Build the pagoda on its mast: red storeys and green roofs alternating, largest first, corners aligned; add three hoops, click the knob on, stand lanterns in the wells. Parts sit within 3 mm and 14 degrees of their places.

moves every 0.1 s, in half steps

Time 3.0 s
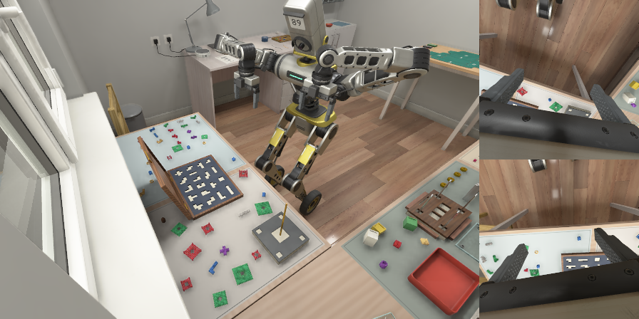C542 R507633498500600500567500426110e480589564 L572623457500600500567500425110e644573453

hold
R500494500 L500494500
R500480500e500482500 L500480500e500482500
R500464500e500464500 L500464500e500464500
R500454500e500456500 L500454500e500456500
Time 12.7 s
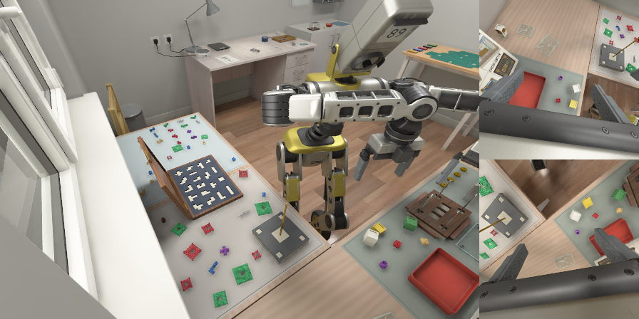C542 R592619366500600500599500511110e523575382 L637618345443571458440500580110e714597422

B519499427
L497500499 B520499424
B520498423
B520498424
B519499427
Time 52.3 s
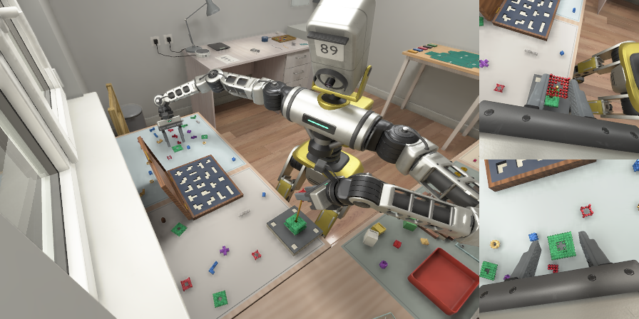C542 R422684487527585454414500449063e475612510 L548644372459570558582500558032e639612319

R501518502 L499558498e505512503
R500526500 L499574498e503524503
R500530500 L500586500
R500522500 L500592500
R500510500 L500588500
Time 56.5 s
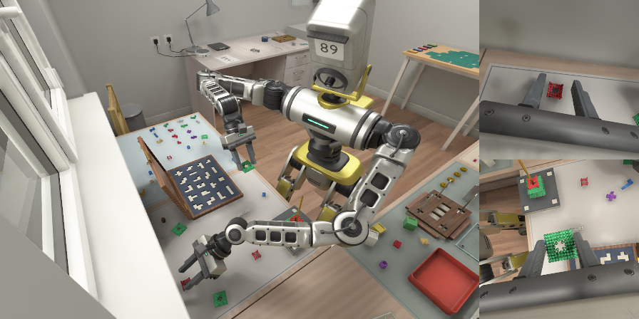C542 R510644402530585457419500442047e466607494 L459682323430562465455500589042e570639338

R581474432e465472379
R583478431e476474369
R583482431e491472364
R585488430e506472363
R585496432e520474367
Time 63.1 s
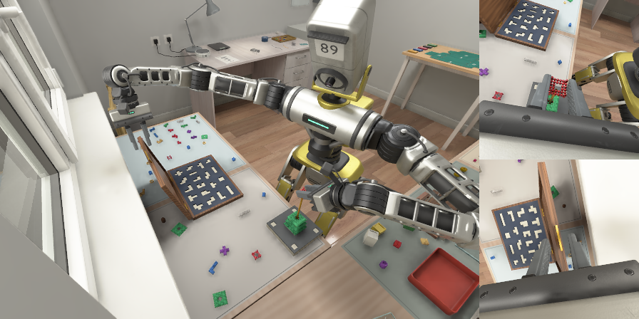C542 R423622403516596475415500447030e462591466 L548640372455561565582500558027e642617321

L500536500
L500550500
L500564500
L499574498
L499578498
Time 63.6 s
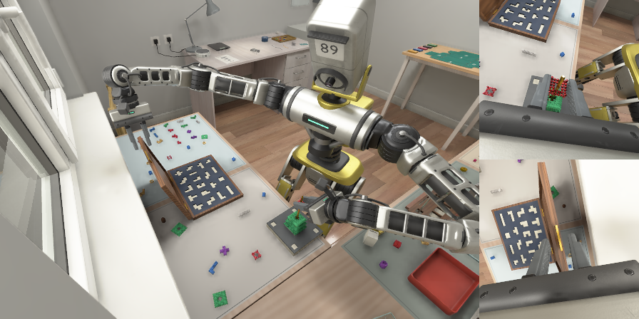C542 R423622403516596475415500448030e462591466 L548656372455561565582500558027e643622322

L500574500e497518503
L502558499
L500538500
R500500500 L500522500
L500510500
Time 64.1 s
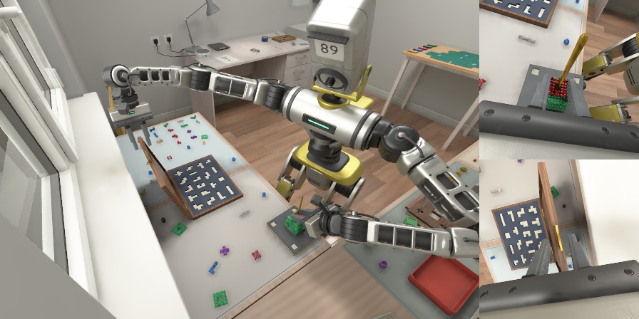C542 R423622403516596475415500448030e462591466 L548669372455561565582500558027e643626322

hold
L500500500
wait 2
R510516505
R518534511
R514554510
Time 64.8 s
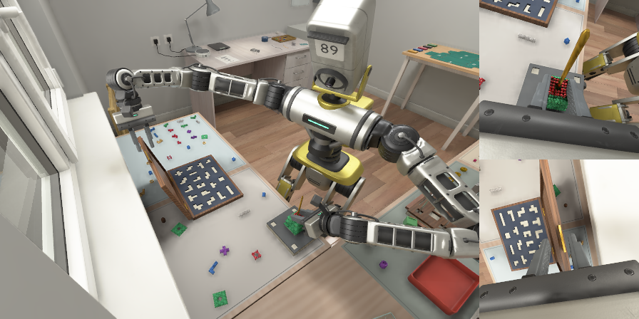C542 R424624403515596475415500447030e462593470 L548670372454561565582500558027e643626322

R503566503
R500564500e499518517
R500550500
R500528500
hold
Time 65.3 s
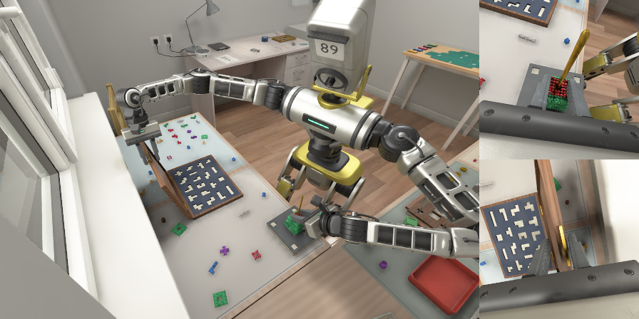C542 R425640404516596475415500448030e461598474 L548670372454561564582500558027e643626322

hold
hold
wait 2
R505498503
R508498506
R508498506
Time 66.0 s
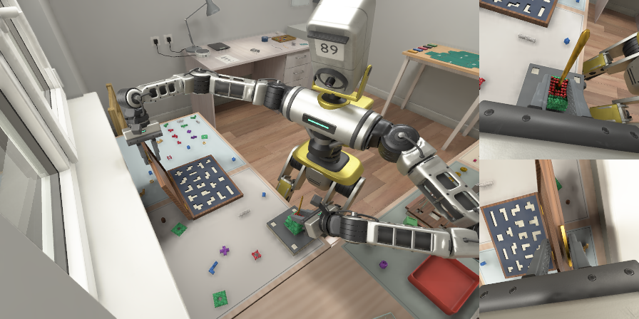C542 R426640405515596475415500447030e461598475 L548670372455561565582500558027e643626322

R508498506
R511498507
R508498506
hold
hold
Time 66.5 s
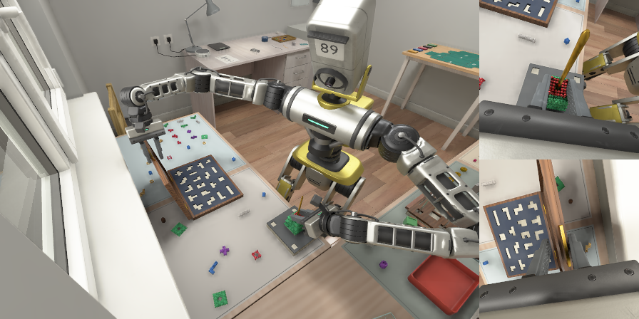C542 R428639406515596475415500448030e462598477 L548670372455561565582500558027e643626322

R521496512497500499514 L500500500500500500513
R542492524 L501498497
R550490532495502497500 L509488489
R550494530494500496500 L516480478
R550496530494500496500 L519476475
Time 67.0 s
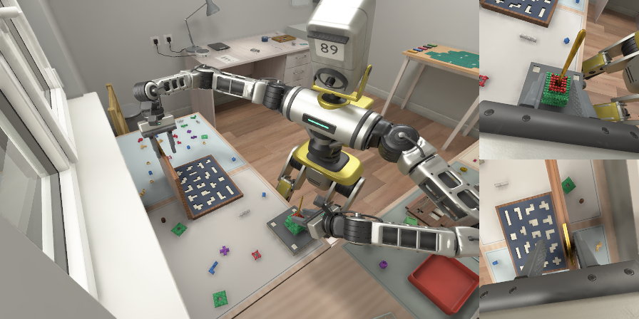C542 R438637412517594471415499448044e464600489 L550668370455561564582500558040e645624323

R550498530494500496500 L515476474
R550500530494500496500 L503484472
R547506529494500496500 L488494470497502499500
R547510529494500496500 L481502468
R550512532494500496500 L475504468497502497500
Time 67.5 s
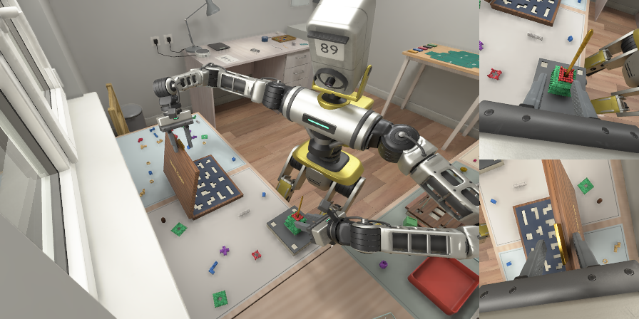C542 R451638420520592466414499448044e470604503 L549664362455562564582500557040e646623323

R564522540492500494500 L450514464494504496500
R576538547489498493500 L420526461492506496497
R579554548489498491500 L405536466492504496500
R574560545489500491500 L403542473492504496500e393522488
R555552535489500493500e558520550 L405550478492504496500
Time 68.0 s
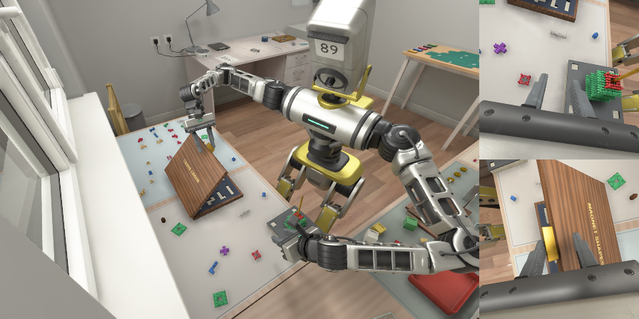C542 R471650433526587458415500448044e485609522 L529672352461567563585500553037e622630318

R535540522492500496500e542520531 L412552480492504496500
R516522512e519508513 L433546482
Re505500503 L458536486496500499500
L483522493
L495508497
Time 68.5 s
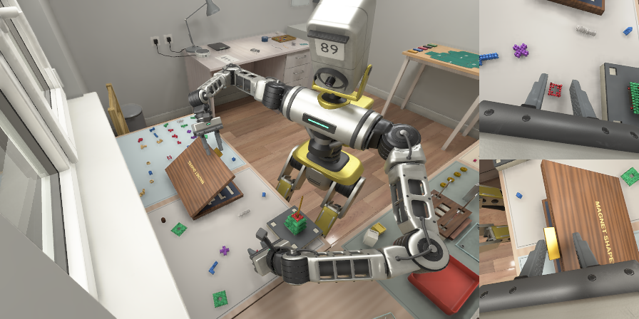C542 R476655436527585455415499448045e491612526 L513682348464571561586500551037e605634320

L500502500
hold
R500502500
R503508503497500503500
R508518506494500508500
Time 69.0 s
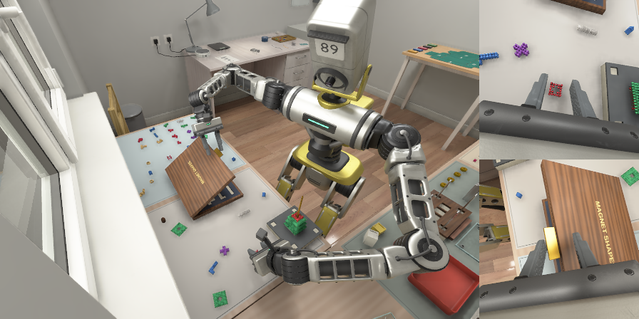C542 R476656436527585454415499448045e492612527 L513682348464571561586500551037e605634320

R514530510490500516500
R519542513488500521500
R519550513485500526500
R519554513484500528500
R516556512484500528500e568506528
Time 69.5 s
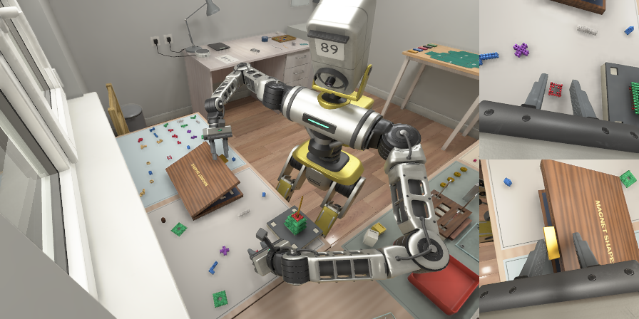C542 R481668439509582444417475449045e506613535 L513682349464571561586500551037e605634320

R516556510483500526500e562506522
R511552507483500525500e552504517
R508550506487500523500e537504511
R506540504489500518500e525506505
R505530503492500513500
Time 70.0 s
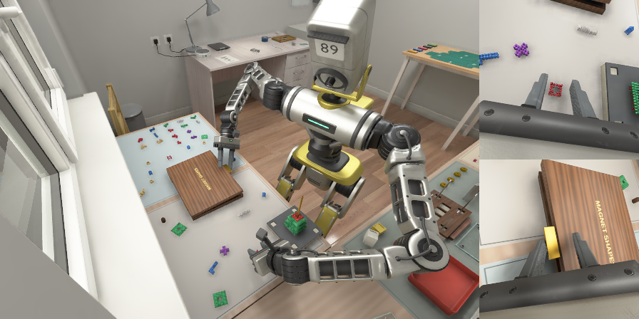C542 R485681441492574433426450455044e519615538 L513682348464571561586500551037e605634320

R503520501495500510500
R500514500497500505500
R500508500499500503500
hold
hold
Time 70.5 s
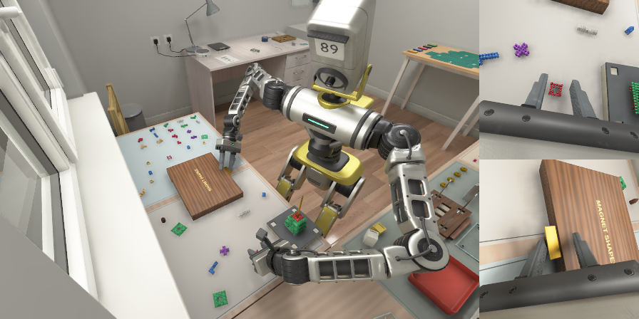C542 R485685441488571431429445456044e520616539 L513682348464571561586500551037e605634320

hold
R506492504499498492500
R514484510497494484500
R514470510496492476500
R505454503496494470500
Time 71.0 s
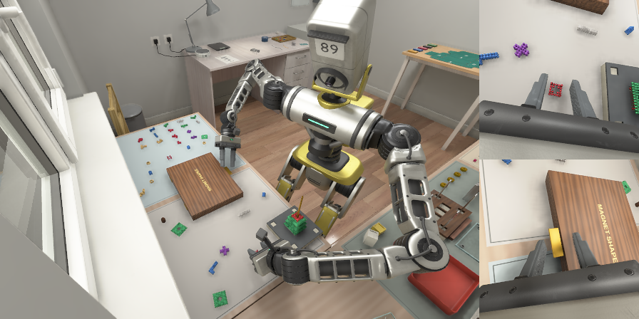C542 R487680443501571429424455454044e519611539 L513682348464571561586500551037e605634320

R491452480501506472500
R478462457505518477500
R468476441508528480500e415492473
R461486431507532483514e409502465
R457490426506534485500
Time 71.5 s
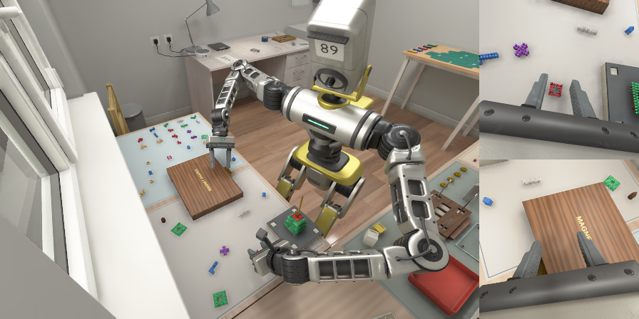C542 R479672429501574433408473470058e502610533 L513682349464571561586500551037e605634320

R454494424506536485500
R456498424506536485500 L500500500
R454500423506536487500
R453502421506536487500
R453504421505536488500
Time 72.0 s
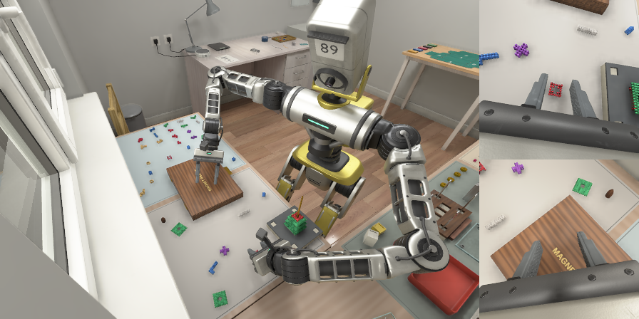C542 R467672407489579440401486500058e477610513 L513682349464571561586500551037e605634320

R454506423503536489500
R454508423505536488500e446494404
R454510423505536488500e455492401
R452512423503536491500e465496400
R452518423501536491500e476506401
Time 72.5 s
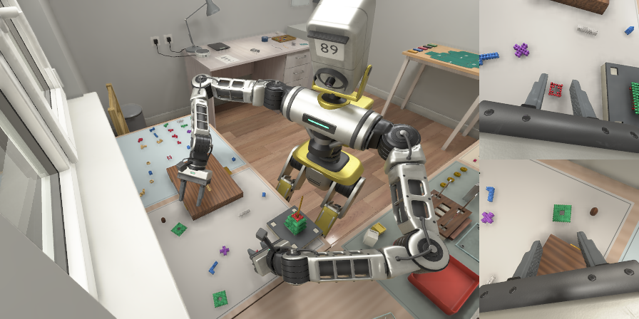C542 R454675386478583448406495533058e463608486 L513682349464571561586500551037e605634320

R454524424501536491500e482508405
R461528433502532493500
R468528445503526495500
R478524465501516496500
R487518481501510497500
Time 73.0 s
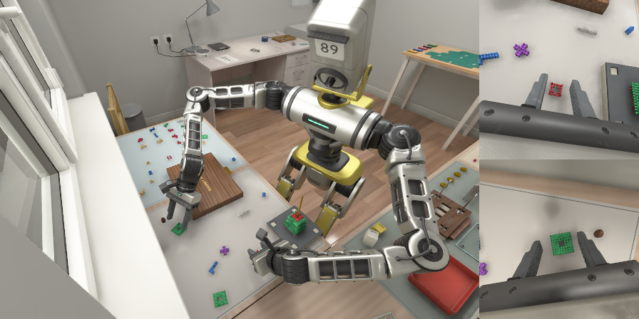C542 R445682371471585456416500554058e460612464 L513682348464571561586500551037e605634320

R494510494
hold
hold
R500500500
R500502500
R502514499
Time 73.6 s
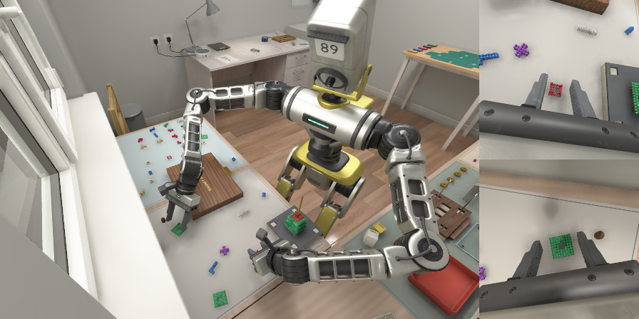C542 R445683370471585456417500555058e460612462 L513682349464571561586500551037e605634320

R503526501
R501532502
R500532500
R500524500
R500510500
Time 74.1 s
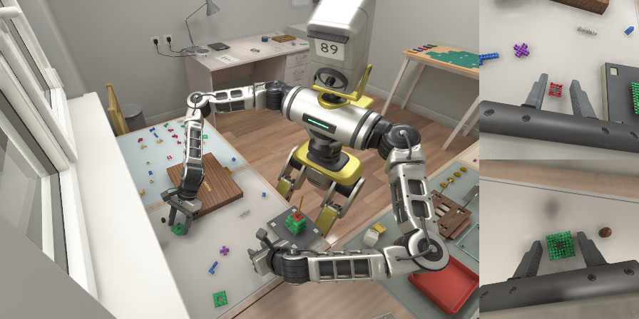C542 R445690370471585456417500555058e461616461 L513682349464571561586500551037e605634320

R500502500
hold
R500500500500500500477
hold
hold
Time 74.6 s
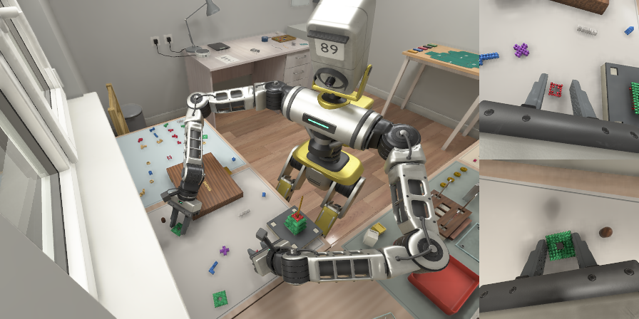C542 R445690370471585456417500555042e461616461 L513682349464571561586500551037e605634320

hold
R500486500
R500458500500500500492
R510432499498492501500e496460514
R529416499500476500500e497456522
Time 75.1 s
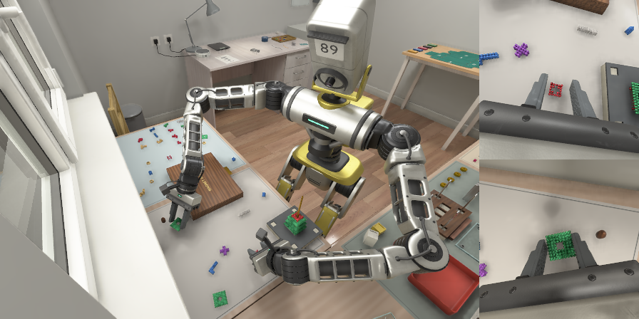C542 R447680370473585454414500551042e460612463 L513682349464571561586500551037e605634320

R550412498500468500500e499460528 Le500500500
R566414497500466500500
R577420498500464500500
R584424498500464500500
R588430499500466500500
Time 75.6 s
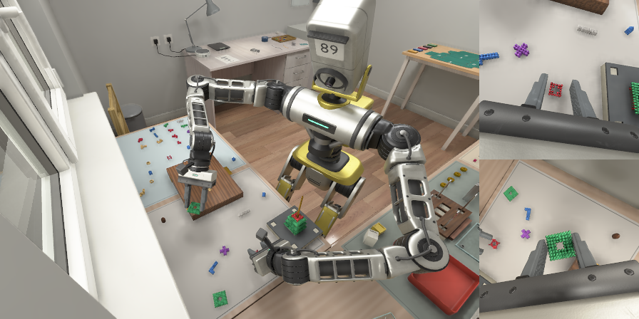C542 R466657370489585448402499520042e460602469 L513682349464571561586500551037e605634320

R594434497502466499500
R596440496501466497500
R598444498499466498500e504468486
R602450498500466500500
R607458499500464500500
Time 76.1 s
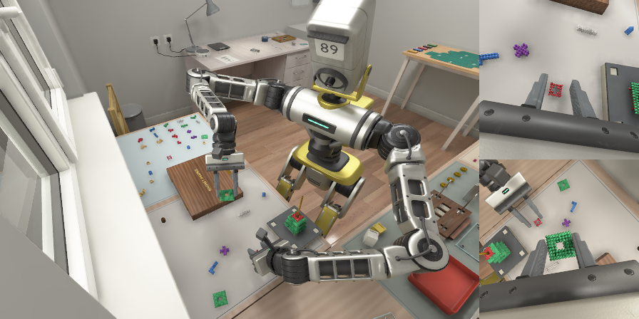C542 R494642369506585448401499488042e461595465 L513682349464571561586500551037e605634320

R607466499500466500500
R609472498500468500500
R611480498499468498500
R613488499499468498500
R611498500500472500500e519478435
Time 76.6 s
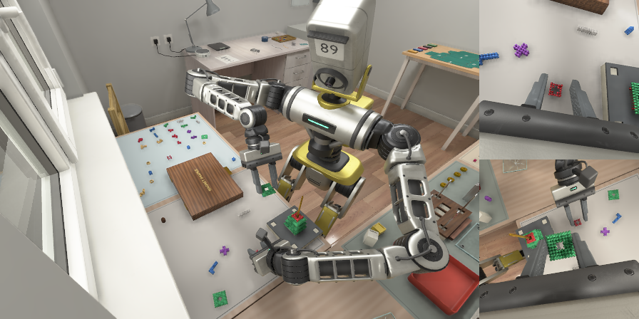C542 R524636369522585452409500458042e464590452 L513682349464571561586500551037e605634320

R611508500500474500500
R603514500499478498500
R589518501499482498500
R567518499500488500500
R544514498500494500500
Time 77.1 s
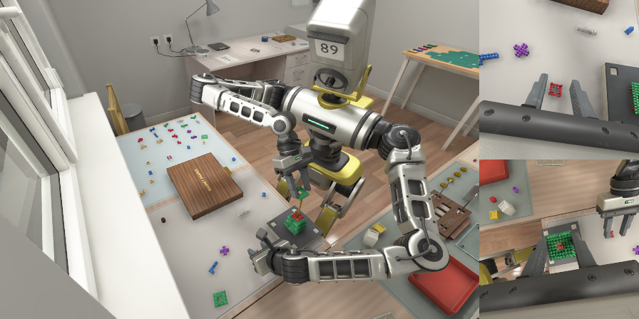C542 R548640369529585456418499443042e471587433 L513682348464571561586500551037e605634320

R521508500
R507502502
hold
R500500500500498500500
hold
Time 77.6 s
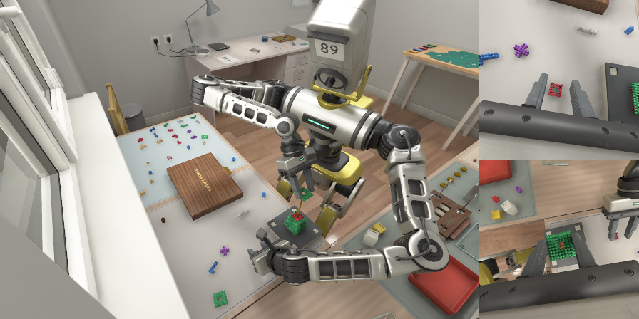C542 R550641369530585457418500442042e472587431 L513682349464571561586500551037e605634320

hold
R500510500500502500500 L500512500
R500524500 L500526500
R500544500 L500532500
R500562500e498528488 L499530498
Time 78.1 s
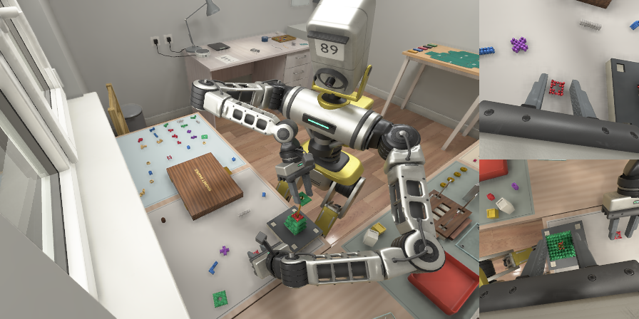C542 R550648369530585456418500443042e472590430 L513687348464571561586500551037e604636321

R500580500e498538486 L500520500
R500588500 L500510500
R498574501
R498548501
R501526502
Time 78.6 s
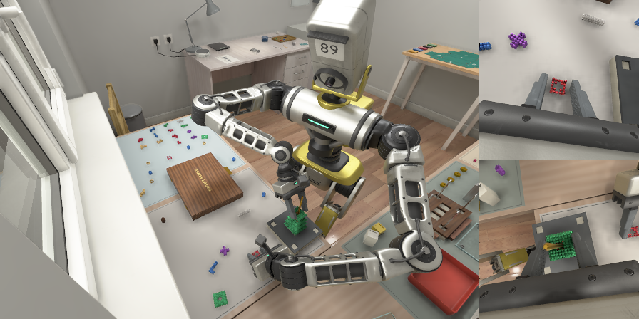C542 R550667369530585456418500443042e472602427 L513689348464571561586500551037e604637322

R500512500 L500500500
R500504500
hold
R500500500
hold
R500500500500500500513 L500500500500500500478
hold
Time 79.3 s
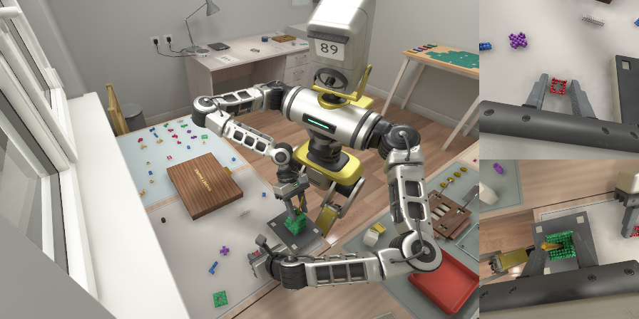C542 R550668369530585456418500443044e472603426 L513689348464571561586500551023e604637322

hold
hold
R497496503 L500496500
R484482522 L500472500500500500490
R466466543e470468558 L503444501
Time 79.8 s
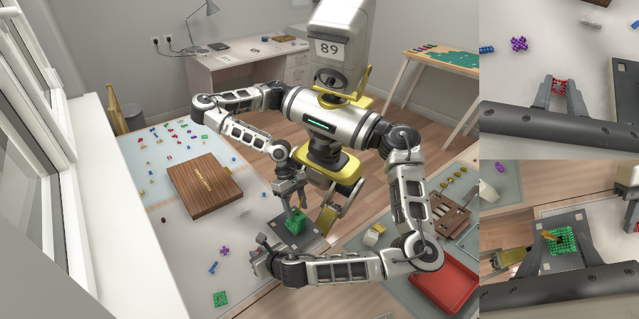C542 R547665373530585456418500443055e470602429 L513685348464571561586500551023e604636321

R441466553e461466588 L511418509
R421476555e461476614 L525404517500498500500
R410482552e465484631 L537402524500496500500
R407484549 L546408531
R406486547 L552412538502498499500
